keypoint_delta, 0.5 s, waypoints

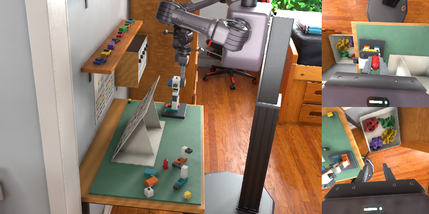R 131 704 2095, 0 100 0, 28 0 96, 44. L 147 711 1822, 0 100 0, -16 0 -99, 20. Base. Camera 954, 2 45 89, 100 -4 0

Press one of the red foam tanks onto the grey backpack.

R500500500 L502521501501500505500500493 B500500500
